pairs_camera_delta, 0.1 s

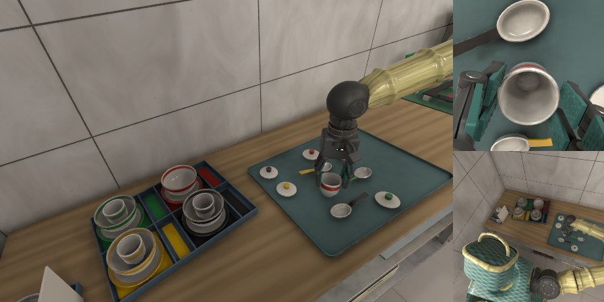R 293 73 660, 11 80 59, -97 -5 25, 55. Base. Camera 559, -11 -80 -59

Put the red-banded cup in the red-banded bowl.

position x=-2 y=-16 z=-13 rotation rx=-0.1 ry=+0.1 rz=+0.0 grip=-10 | base forward=+0 left=+0 turn_left=+0.0
